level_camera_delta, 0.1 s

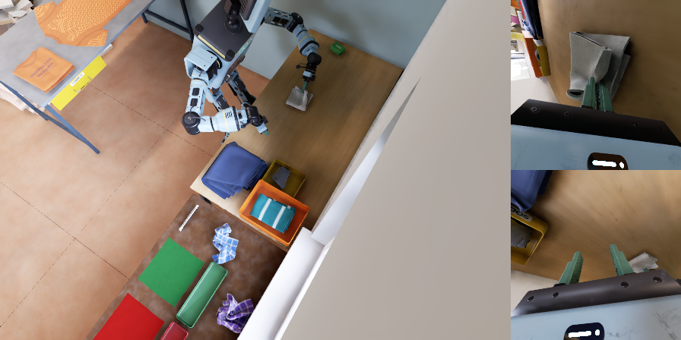R 8 1551 911, 31 94 14, -41 0 91, 50. L 264 1689 1276, -32 61 -72, 36 78 51, 5. Base. Camera 1725, -3 92 39, 100 3 0

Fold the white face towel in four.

R500500500 L500500500499500500495 B500500500
